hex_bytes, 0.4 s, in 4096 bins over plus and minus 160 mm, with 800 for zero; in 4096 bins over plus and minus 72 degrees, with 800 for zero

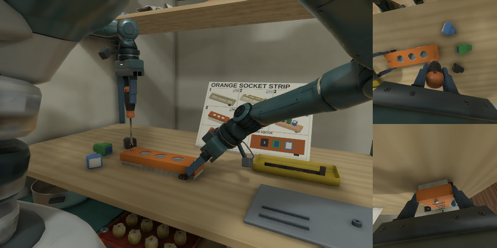R 31 251 620, -61 74 30, -45 0 -90, 78. L -182 69 725, -1 100 -1, -64 0 77, 33. Base. Camera 281, 0 20 98, 100 -1 0

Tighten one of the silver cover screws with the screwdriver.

80080080080080080062780480280280F80427EFFF800800800
